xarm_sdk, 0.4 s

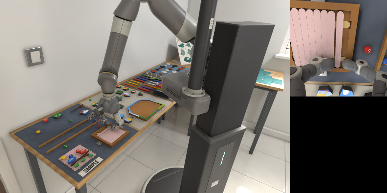R 240 407 819, 1 0 -100, 88 48 1, 14, tips 0 -20 158, 30 123 159, 0 18 160, -30 123 159. Base. Camera -552 644 1414, 78 -43 -45, -46 -88 4
arm.set_servo_cartesian([240.2, 407.3, 818.5, 179.2, 0.3, 118.7])
arm.set_gripper_position(79)
arm.move_thumb(0.0, -19.7, 157.7)
arm.move_index(30.3, 122.6, 158.7)
arm.move_middle(0.0, 17.7, 160.1)
arm.move_ring(-30.3, 122.8, 158.6)
base.move(0.0, 0.0, 0.0)

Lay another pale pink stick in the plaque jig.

arm.set_servo_cartesian([239.8, 441.3, 822.4, 177.0, 0.1, 118.7])
arm.set_gripper_position(81)
arm.move_thumb(0.0, -19.8, 158.3)
arm.move_index(30.3, 124.0, 157.8)
arm.move_middle(0.0, 18.1, 160.0)
arm.move_ring(-30.3, 125.3, 156.4)
